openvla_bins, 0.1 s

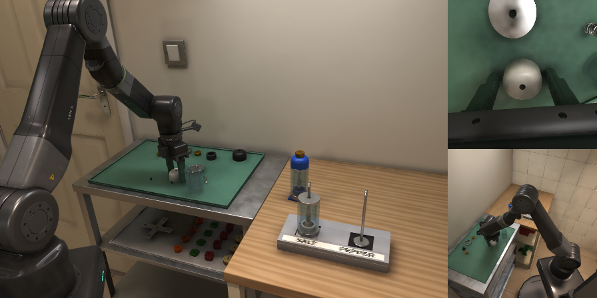R -151 82 1211, 7 90 42, 59 30 -75, 64. Base. Camera 603, -7 -90 -43

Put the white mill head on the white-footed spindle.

128 128 128 128 128 128 55 128 128 128
